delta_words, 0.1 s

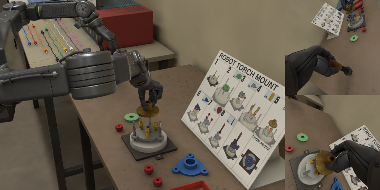R 8 558 1014, 0 100 0, 61 0 79, 20, tips 13 21 105, 20 55 106, 5 53 105, -8 34 49, -18 34 44. L -160 525 1407, 0 100 0, -90 0 43, 15, tips 13 -24 105, 18 -53 106, 3 -50 105, -10 -45 102, -23 -46 92. Base. Camera 715, -1 46 89, 100 2 0

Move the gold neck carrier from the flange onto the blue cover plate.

R right 12 up 21 near 13 tipaway 0 close 15t502521493i498488497m500491496r500501499l500501499 L up 1 close 15t502486496i499514495m501501500r500500500l500500500 B500500500
